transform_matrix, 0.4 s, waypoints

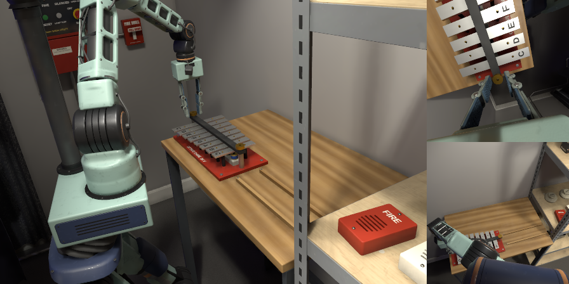R 314 419 99, 0 0 -100, -99 -16 0, 36. Base. Camera 109 -840 577, 19 88 -44, 96 -25 -10
matrix: 0.163 -0.987 0.001 0.314 -0.987 -0.163 -0.002 0.419 0.002 -0.001 -1.000 0.099; gripper: 0.036
base: 0.000 0.000 0.000

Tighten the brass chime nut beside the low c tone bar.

matrix: 0.870 -0.493 0.004 0.314 -0.493 -0.870 -0.001 0.419 0.004 -0.001 -1.000 0.099
